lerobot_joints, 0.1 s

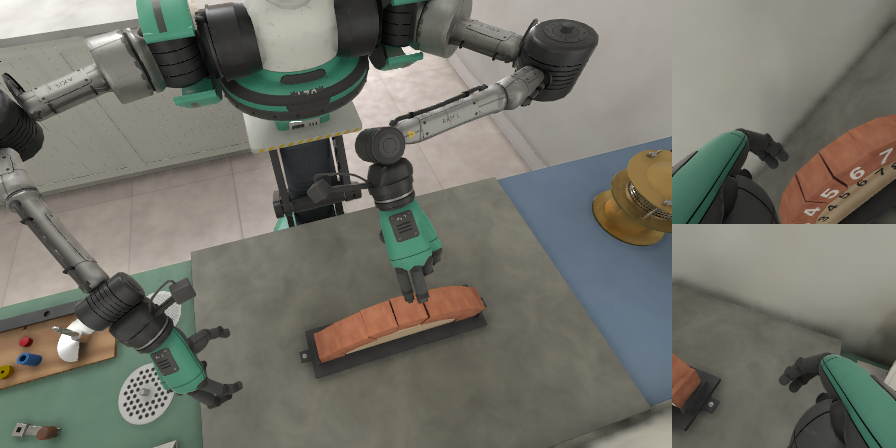R joints 103 71 -116 102 94 -35 37, 516 -262 140, -12 42 -90, 99 0 -13, 77, tips 15 1 124, 24 93 126, 7 93 126, -10 40 66, -21 39 60. L joints 100 36 -95 118 51 -90 76, 480 72 242, 9 22 -97, -100 5 -8, 77, tips 15 -1 124, 24 -93 126, 6 -93 125, -10 -40 66, -21 -39 60. Torso joints 310. Base. Camera 651 -95 759, -49 13 -86, 28 96 -1
{"right_j1.pos": 103.0, "right_j2.pos": 71.2, "right_j3.pos": -115.9, "right_j4.pos": 101.8, "right_j5.pos": 93.8, "right_j6.pos": -35.5, "right_j7.pos": 37.0, "right_grip.pos": 80, "right_thumb_x.pos": 15.4, "right_thumb_y.pos": 1.0, "right_thumb_z.pos": 124.4, "right_index_x.pos": 24.1, "right_index_y.pos": 93.1, "right_index_z.pos": 125.6, "right_middle_x.pos": 6.7, "right_middle_y.pos": 93.2, "right_middle_z.pos": 125.8, "right_ring_x.pos": -10.1, "right_ring_y.pos": 40.4, "right_ring_z.pos": 65.8, "right_little_x.pos": -21.0, "right_little_y.pos": 39.1, "right_little_z.pos": 59.7, "left_j1.pos": 100.5, "left_j2.pos": 35.9, "left_j3.pos": -94.5, "left_j4.pos": 117.6, "left_j5.pos": 51.4, "left_j6.pos": -90.1, "left_j7.pos": 75.5, "left_grip.pos": 80, "left_thumb_x.pos": 15.1, "left_thumb_y.pos": -0.8, "left_thumb_z.pos": 124.2, "left_index_x.pos": 23.5, "left_index_y.pos": -93.0, "left_index_z.pos": 125.7, "left_middle_x.pos": 6.0, "left_middle_y.pos": -93.0, "left_middle_z.pos": 125.3, "left_ring_x.pos": -9.8, "left_ring_y.pos": -40.2, "left_ring_z.pos": 66.0, "left_little_x.pos": -21.0, "left_little_y.pos": -39.0, "left_little_z.pos": 59.6, "t1.pos": 310.3, "forward.pos": 0.0, "left.pos": 0.0, "turn_left.pos": 0.0}

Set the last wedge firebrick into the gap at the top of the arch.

{"done": true}
